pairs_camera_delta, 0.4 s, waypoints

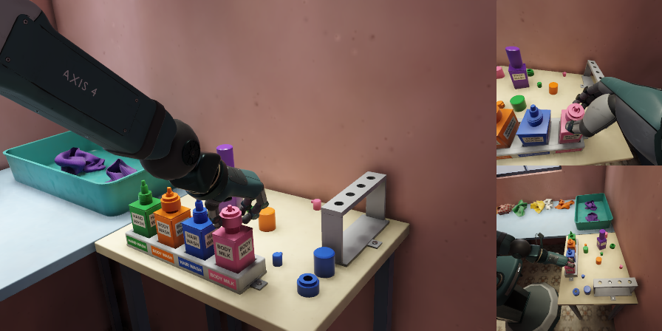R -27 85 768, -13 68 72, 90 -22 37, 31, tips 15 23 125, 24 69 126, 6 69 125. Base. Camera 1269, -7 -93 -35

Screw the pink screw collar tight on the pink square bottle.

position x=-2 y=-2 z=+3 rotation rx=-25.6 ry=-26.4 rz=-34.9 grip=+7 thumb thumb_x=-1 thumb_y=-3 thumb_z=+0 index index_x=+0 index_y=+3 index_z=+0 middle middle_x=+0 middle_y=+4 middle_z=+0 | base forward=+0 left=+0 turn_left=+0.0
